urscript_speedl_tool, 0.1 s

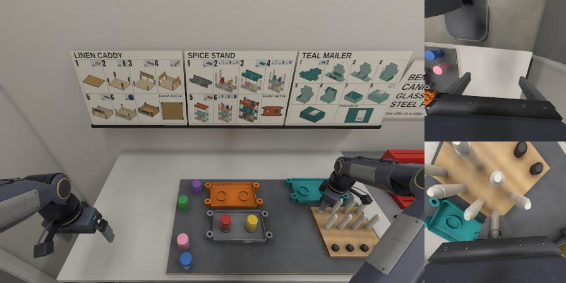R 443 705 422, 0 100 0, -71 0 -71, 18. L -348 569 242, 0 100 0, -100 0 0, 110. Base. Head 0 41. Camera 786, 0 66 75, 100 0 0

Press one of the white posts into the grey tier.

speedl(in_tool([-0.066, 0.068, -0.152, 0.00, 0.00, 0.00]), a=5) # right
rq_move(255) # right
speedl(in_tool([0.000, 0.000, 0.000, 0.00, 0.00, 0.00]), a=5) # left
rq_move(0) # left
set_base([0.000, 0.000, 0.00])
set_head([0.00, 0.00])
